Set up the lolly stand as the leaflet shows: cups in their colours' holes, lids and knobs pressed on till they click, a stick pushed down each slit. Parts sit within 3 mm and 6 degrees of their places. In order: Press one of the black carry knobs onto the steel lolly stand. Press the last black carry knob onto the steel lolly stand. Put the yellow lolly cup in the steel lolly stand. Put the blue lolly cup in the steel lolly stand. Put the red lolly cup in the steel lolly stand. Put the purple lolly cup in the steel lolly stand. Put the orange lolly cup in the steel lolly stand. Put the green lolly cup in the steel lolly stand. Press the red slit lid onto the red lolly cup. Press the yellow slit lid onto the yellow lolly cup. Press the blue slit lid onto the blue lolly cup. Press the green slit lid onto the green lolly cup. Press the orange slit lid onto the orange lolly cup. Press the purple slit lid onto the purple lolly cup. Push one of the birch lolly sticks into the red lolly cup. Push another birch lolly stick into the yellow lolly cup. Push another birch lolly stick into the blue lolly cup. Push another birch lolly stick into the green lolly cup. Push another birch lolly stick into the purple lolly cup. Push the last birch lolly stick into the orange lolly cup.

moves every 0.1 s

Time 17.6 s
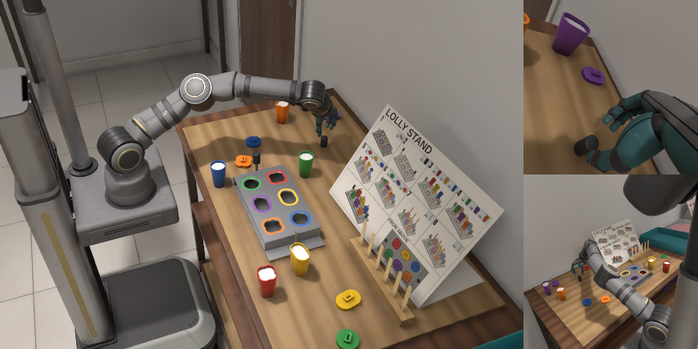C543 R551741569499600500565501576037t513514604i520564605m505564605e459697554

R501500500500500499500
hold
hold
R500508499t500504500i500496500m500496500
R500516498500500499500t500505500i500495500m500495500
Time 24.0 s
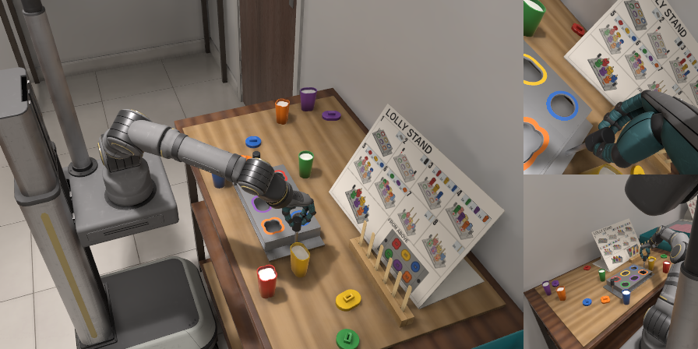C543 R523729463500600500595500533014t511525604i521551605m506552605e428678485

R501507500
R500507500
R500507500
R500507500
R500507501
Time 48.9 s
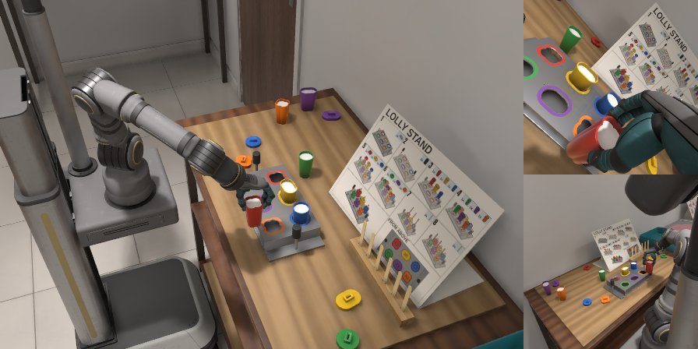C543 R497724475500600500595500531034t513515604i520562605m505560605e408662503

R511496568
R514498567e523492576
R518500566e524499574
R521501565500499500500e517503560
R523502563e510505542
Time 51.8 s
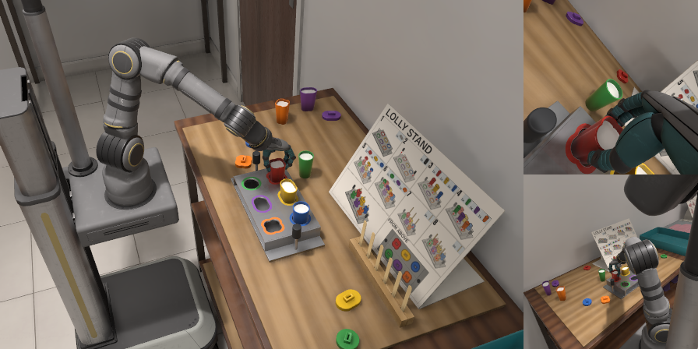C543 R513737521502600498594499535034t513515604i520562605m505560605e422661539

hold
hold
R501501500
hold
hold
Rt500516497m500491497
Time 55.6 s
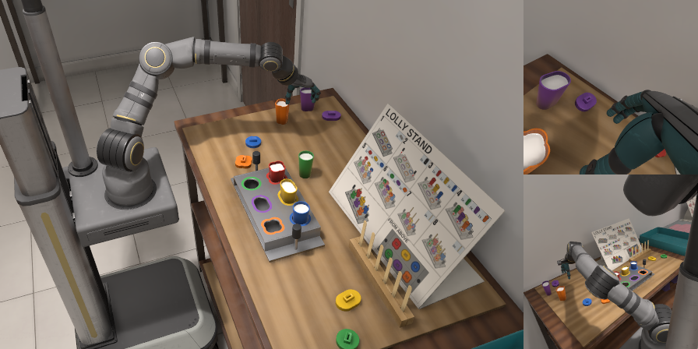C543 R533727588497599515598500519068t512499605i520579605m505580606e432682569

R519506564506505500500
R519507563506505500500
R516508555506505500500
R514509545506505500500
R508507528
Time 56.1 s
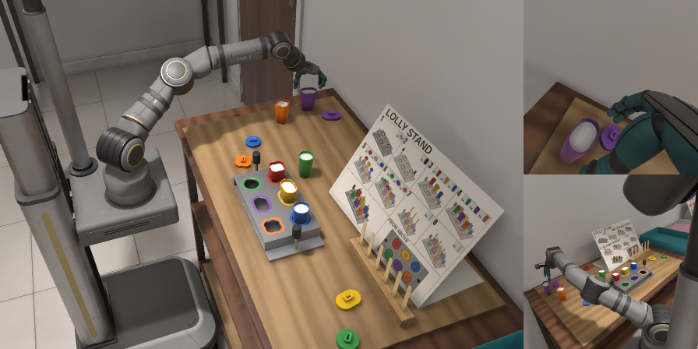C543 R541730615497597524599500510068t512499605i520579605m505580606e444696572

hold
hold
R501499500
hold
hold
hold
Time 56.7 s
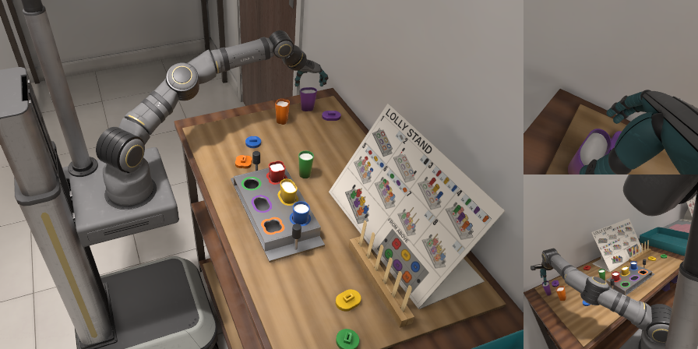C543 R542731619498597526600500509068t512499605i520579605m505580606e446699571

R500509498500502500500t500504500i500495500m500495500
R500519497500503501500
R500526497500503501500t500504500i500495500m500495500
R500525498t500503500i500495500m500495500
R501519499t500503500i500495500m500495500
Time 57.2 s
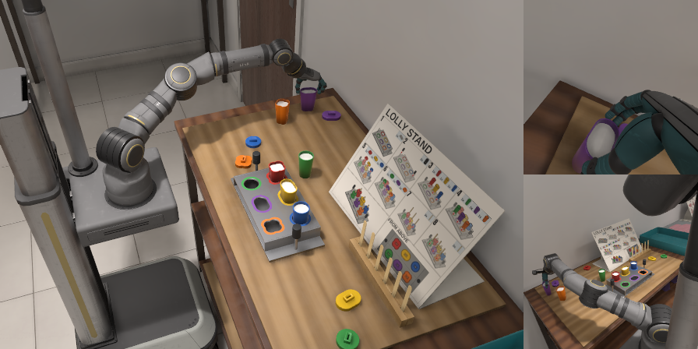C543 R542739619498597526600500506056t513504605i520572605m505573606e444700573

R501513499t500503500i500495500m500495500
Rt500503500i500495500m500495500
R500503499t500504500i500495500m500495500
Rt500499500i500499500m500495500
Rt500502500i500499500m500499499
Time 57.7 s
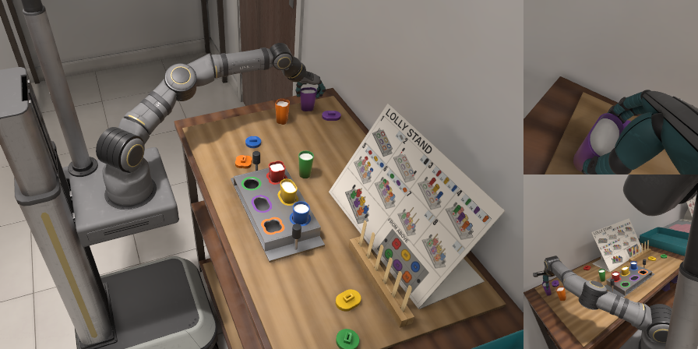C543 R542741618498597526600500506050t513505605i520568605m505567606e444701574

Rt500509500i499496500m500497499
Rt501516499i499493499m500495498
Rt501516499m500494499
R500498500t501516499i499492499m500492499
R500493499500501500500i499491499
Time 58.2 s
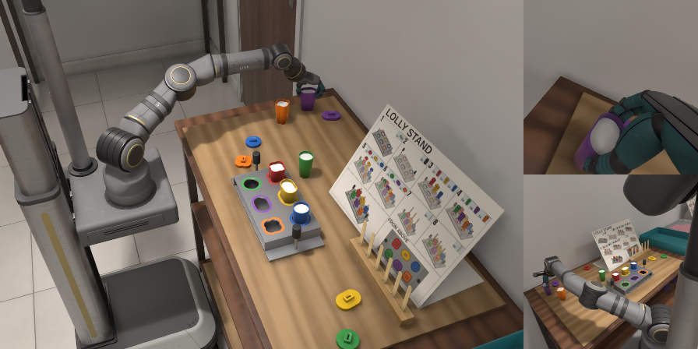C543 R542741619498597526600501506047t513507605i520567605m505566605e444701574

R500486498500502500500
R497479490500506500500
R494475480500511500500
R488473464500515500500
R484472450500518500500
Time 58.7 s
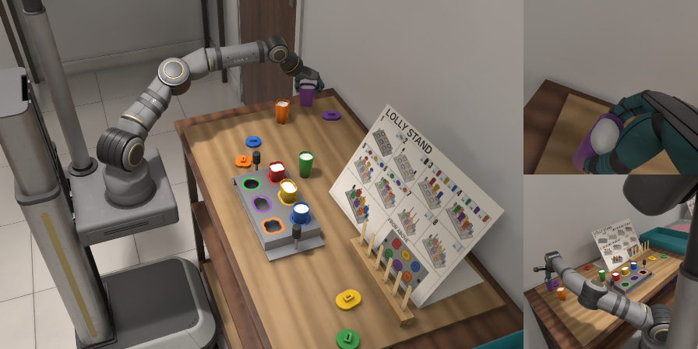C543 R540733612501597526600500494047t513507605i520567605m505566605e440697575

R481473439500519500500
R479476434500520500500
R479479432500519500500
R478481431499518500500
R478482431499518501500
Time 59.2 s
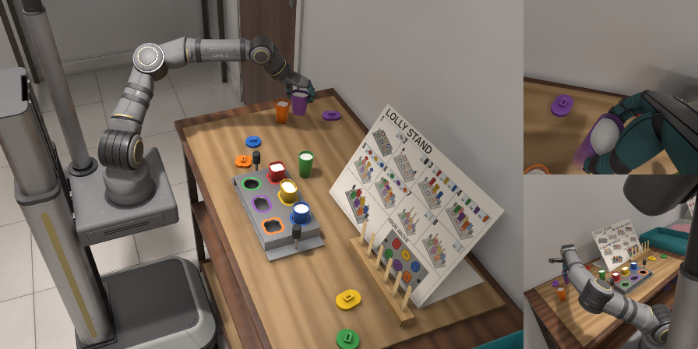C543 R531724585509596525595500468047t513507605i520567605m505566605e425686576

R478484431499518501500
R478485431499518501500
R478487430499517500500
R478488430499517500500e485493497
R478489430500517501500e489495498
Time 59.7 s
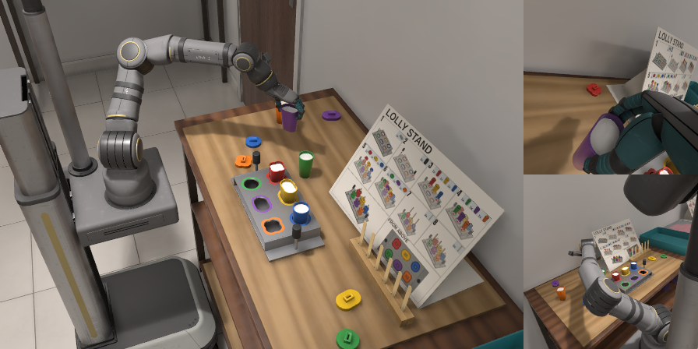C543 R522718558514596522584500446047t513507605i520567605m505566605e416680574

R479490430500518501500
R479492430500518501500t500516498i500492499
R478494429499518500500
R478496429499518500500
R478498429499518500500e507499498
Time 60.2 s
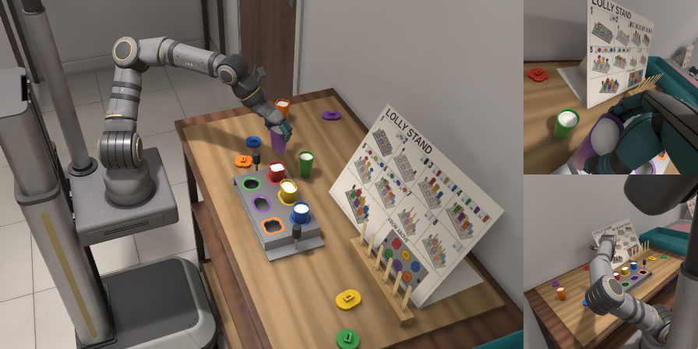C543 R513715529519596518568500427047t512507604i521566605m505566605e414678572

R478500430499519501500
R478505431499519501500
R479510432499520501500
R481517438500520500500
R483524447500519500500e521504497
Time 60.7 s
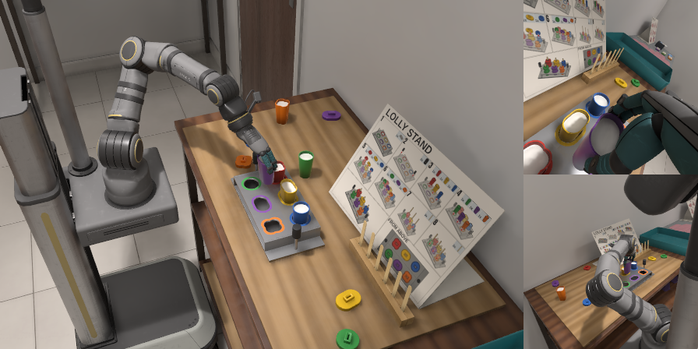C543 R504719502523597512545501411047t512507604i521566605m505566605e419677570

R488527462500516500500
R492527477499512500500
R497518490499507500500
hold
R500503499
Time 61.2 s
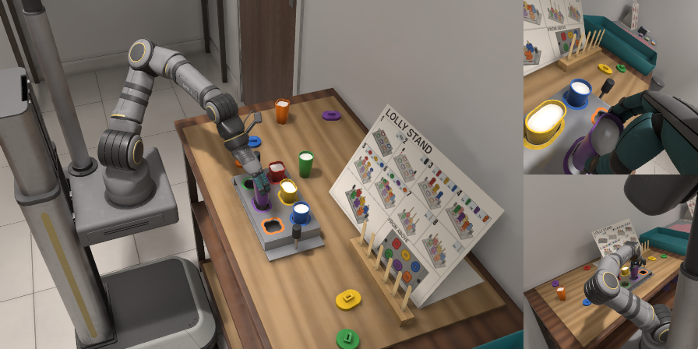C543 R501727494524597509533500406047t512507604i521566605m505566605e424680571

hold
hold
hold
R502504500500500502500
R502509499499499504500
R502515499
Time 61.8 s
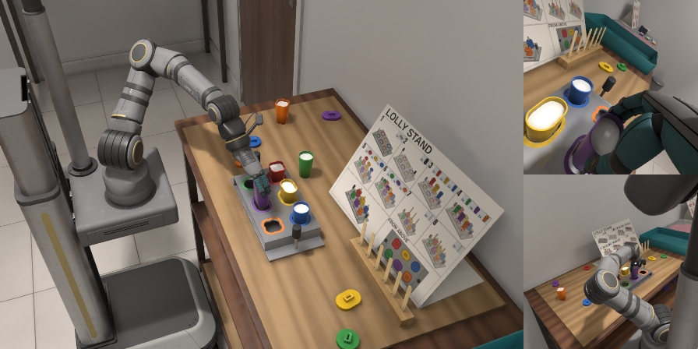C543 R501729494522597508534500406047t512507604i521566605m505566605e425680570

R501519499t502516499
R501521500
R501521500
R501518500
R500513500
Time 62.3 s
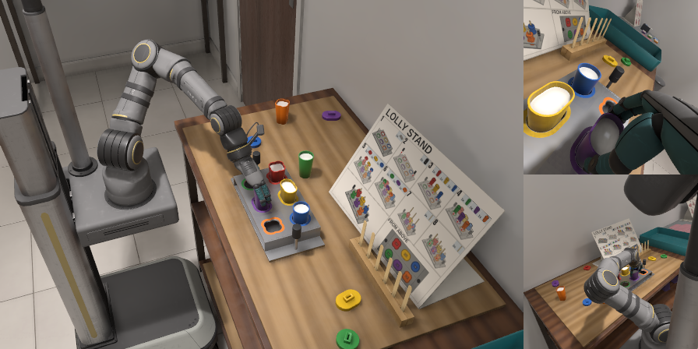C543 R501737494521597508534500406047t513507605i521566605m505566605e427680570

R500507500
R500503499
hold
hold
hold
R500500500t501512499i499494499m500495498
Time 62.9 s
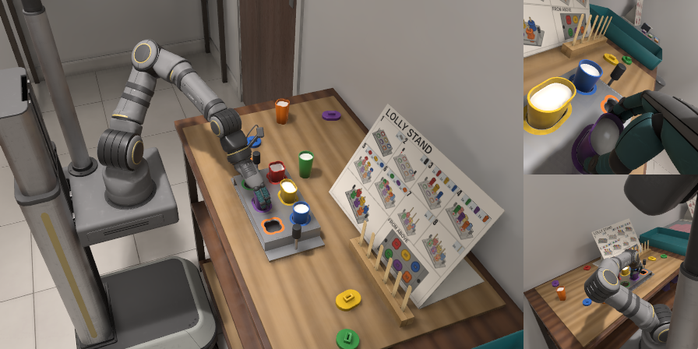C543 R501739494521597508534500406047t513507605i521566605m505566605e427680570

Rt500504500i500498500m500498500
Rt500499500i500501500m500501500
Rt500499500i500501500m500501500
Rt500499500i500502500m500502500
Rt500498500i500502500m500502500
Rt500495500i500507500m500507500
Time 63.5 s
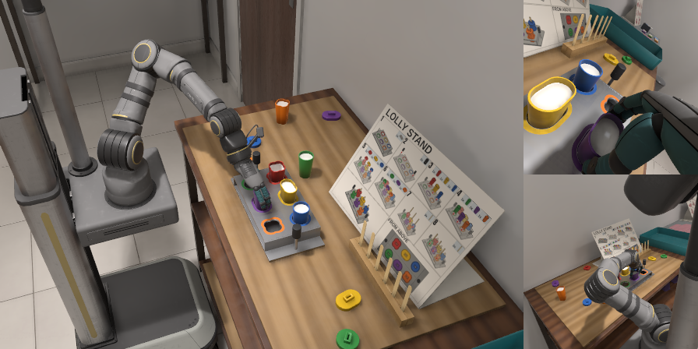C543 R501739494521597508534500406053t513504605i521570605m505569605e427680570

Rt500491500i500511500m500511500
Rt500495500i499509500
Rt500499500
R501498500
R501486500
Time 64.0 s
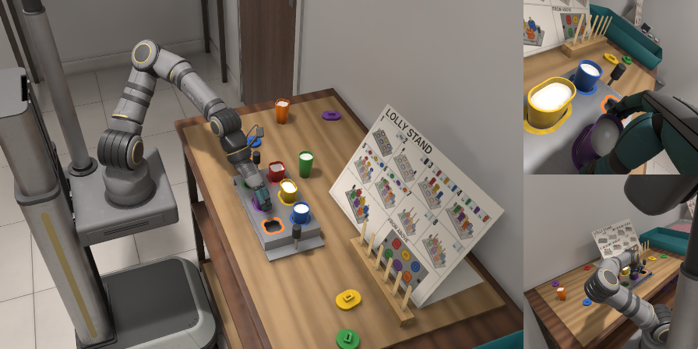C543 R501738494521597508534500406068t513499605i520580605m505579605e427680570

R501474502500499500500e497502503
R503469514499495501500
R506472529499490503500
R509479547498486504500
R511485559498484504500
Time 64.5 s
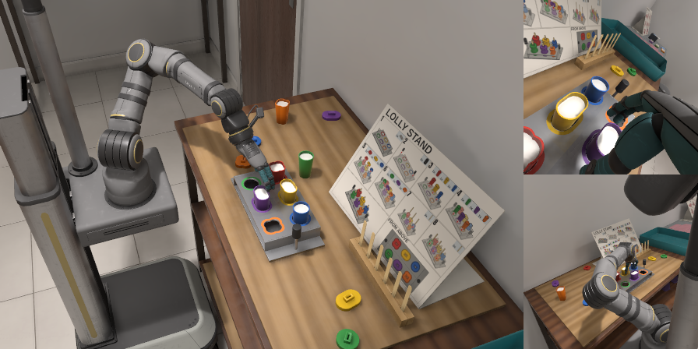C543 R503728504517598508544500410068t513499605i520580605m505579605e423681572

R512491567498485504500e476512516
R512494570498485504500e479514516
R512497571498486503500
R512498571499486503500
R512500571499487503500
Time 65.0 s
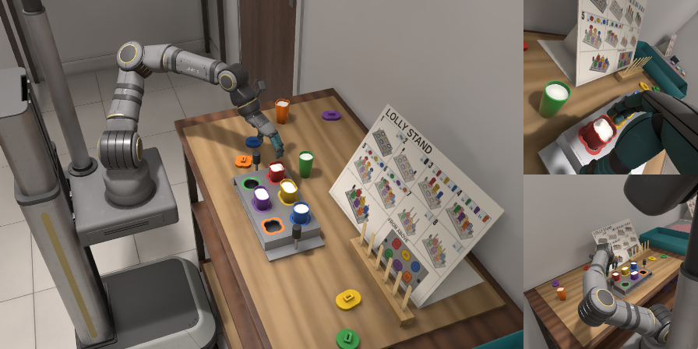C543 R508726533511599508561500421068t513499605i520580605m505579605e414686579

R512500571499487503500
R512501571498487503500e495512508
R512502571498486503500e498512508
R512503571498486503500
R512504571498486502500
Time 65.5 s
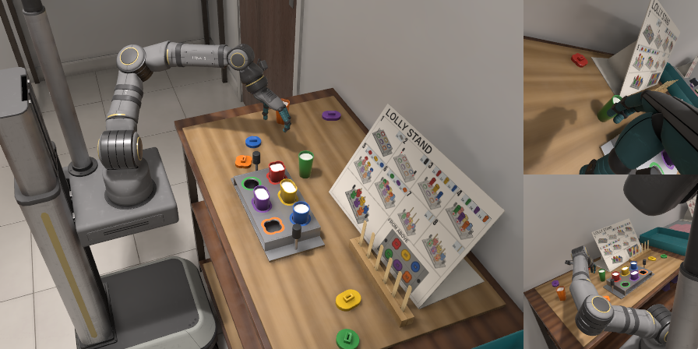C543 R513726562505600506575500434068t513499605i520580605m505579605e412691582

R512504571498487502500
R512504570497486502500
R512505570497486502500
R512507568497485502500
R511509561497484502500
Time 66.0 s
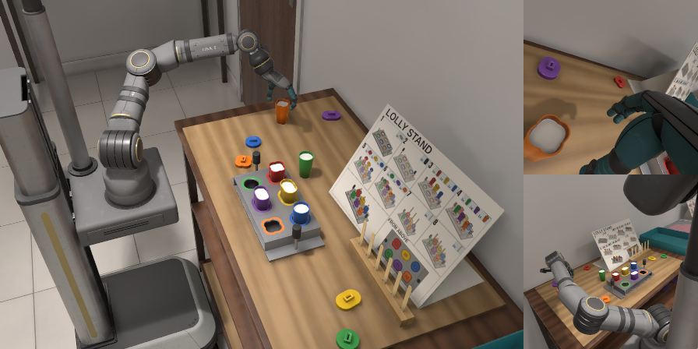C543 R518728588502600502586500448068t513499605i520580605m505579605e417695584

R509509549498485502500
R506507531499489501500
hold
hold
hold
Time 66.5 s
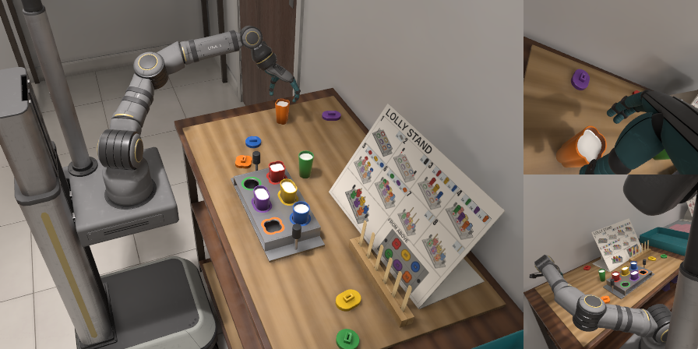C543 R520731601500600500592500461068t513499605i520580605m505579605e422697584

R500499499500500500500
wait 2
R500504499t500504500i500495500m500495500
R500509498
R500513498500501500500t500504500i500495500m500495500
R500515498t500504500i500495500m500495500
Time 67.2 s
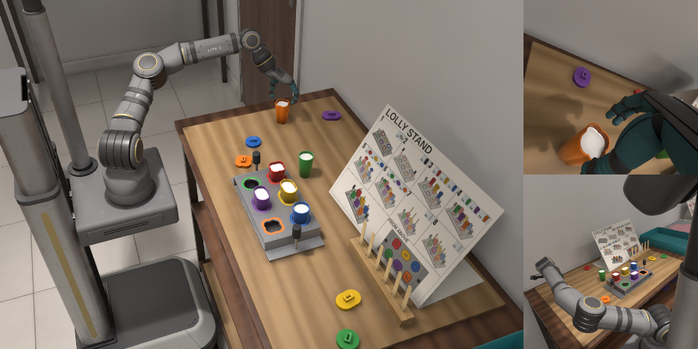C543 R520734601500600500592500460059t513503605i520574605m505574605e421698584

R500518499t500504500i500495500m500495500
R500520499t500504500i500495500m500495500
R500517499t500504500i500495500m500495500
R500512499t500504500i500495500m500495500
Rt500504500i500495500m500495500
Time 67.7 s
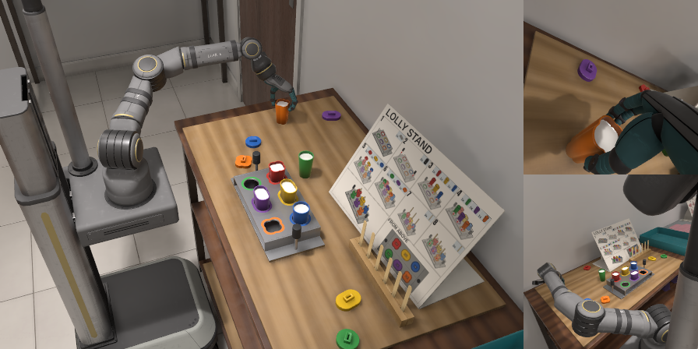C543 R520741601500600500592500460045t513509605i520566605m505566605e420701585

Rt500504500i500495500m500495500
Rt500504500i500495500m500495500
R501500499t500504500i500495500m500495500
Rt500504500i500495500m500494500
Ri500499499m500498499
Rt500510498i500497499m500497498
R500498499t501516498i499495499m500495498
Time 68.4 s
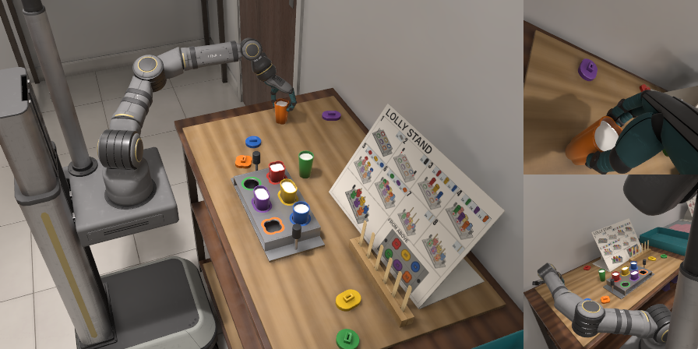C543 R520741601500600500592500460036t513512605i520561605m505561605e420701586

R500492499t501516497i499493499m500493498
R500483497500499500500i499491499m500491498
R499476488500496500500t501515497
R499471476500493500500
R498469460500491500500t501516497e485474490
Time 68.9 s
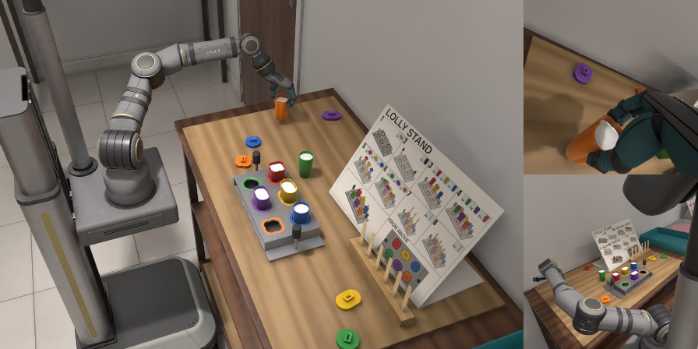C543 R519735598500600500593500463034t513513604i520560606m506560605e419697584

R497468447500489500500e485469486
R496469438500489500500
R495472433500489500500
R495475431500490500500
R495477430500490500500
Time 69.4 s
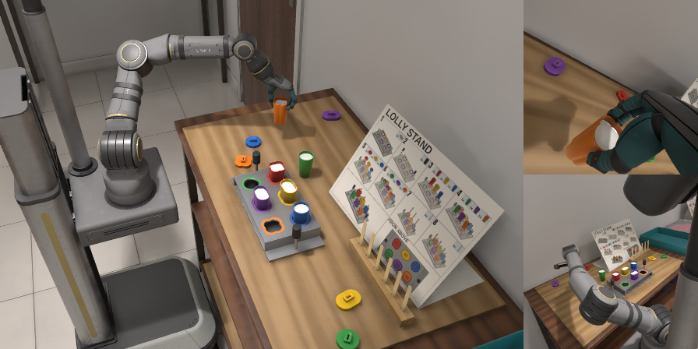C543 R517723574501600500597499478034t513514604i520560606m506560605e413683576

R495478430500490500500
R496480429500490500500
R496481429499490501500e501469461
R496483428499490501500e503473459
R495484428499490501500e504476458
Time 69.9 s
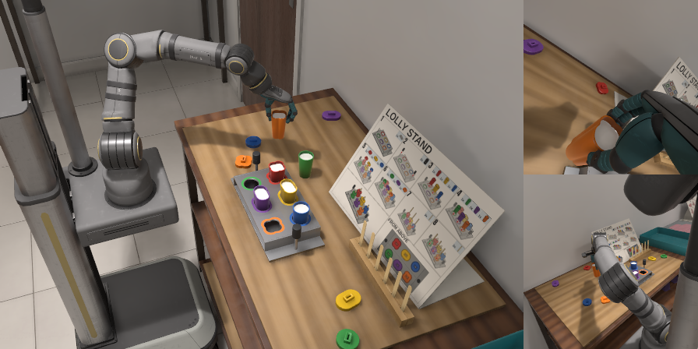C543 R515714546500600500600500492034t513514604i520560606m506560605e412669561

R495486428500490500500e505478455
R495488427500490500500e506480453
R495491427500490500500e507483449
R495493427500490500500e507486445
R495496427500489500500e504489436
